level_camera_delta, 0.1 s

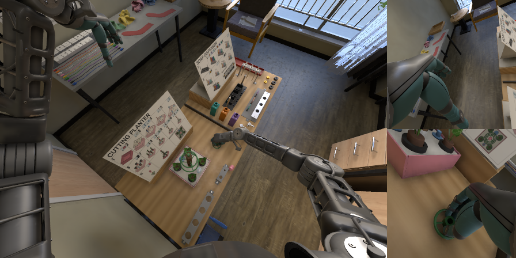R 166 878 277, 0 100 0, -98 0 17, 18, tips 15 28 125, 24 61 126, 6 62 126, -10 40 66. L -270 294 421, 0 100 0, -1 0 -100, 96, tips 15 12 123, 21 -106 124, 4 -106 125, -13 -107 122. Base. Head -10 66. Camera 894, 0 91 41, 100 0 0

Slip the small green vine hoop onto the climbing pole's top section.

R500494500500500500485t500508498i500498500m500498499r500501499 L500500500 B500500500 E501500
